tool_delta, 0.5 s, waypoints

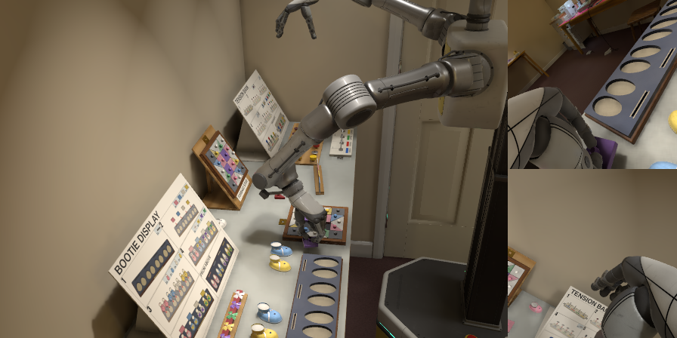R 125 362 1646, -5 100 2, -94 -5 33, 104, tips 9 -10 133, 25 112 135, 7 113 135, -11 113 131. L 116 843 1110, 4 100 -3, -77 5 64, 0, tips 18 -38 122, 19 -62 124, 7 -48 74, -11 -44 66. Camera 880, -3 47 88, 100 6 0

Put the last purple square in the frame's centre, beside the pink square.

R499500500 L409520482500501526499t500498500i500502499m500500500r500500500
